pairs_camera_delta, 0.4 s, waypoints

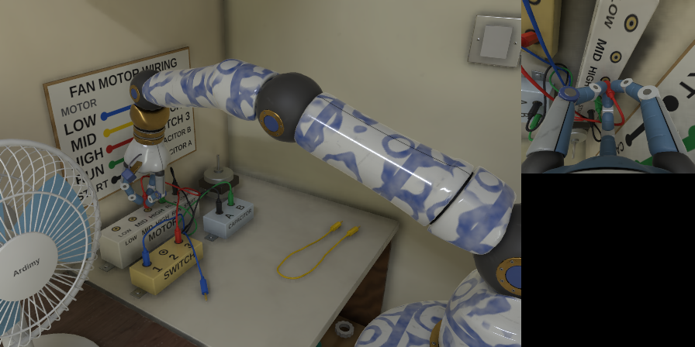R -243 52 990, -17 82 55, -74 -48 48, 8, tips 0 -11 146, 12 6 145, -10 5 146. Base. Camera 586, 0 -89 -45

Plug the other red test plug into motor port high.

position x=+0 y=+3 z=+0 grip=+8 thumb thumb_x=+0 thumb_y=+21 thumb_z=-14 index index_x=-26 index_y=-14 index_z=-20 middle middle_x=+28 middle_y=-16 middle_z=-22 | base forward=+0 left=+0 turn_left=+0.0
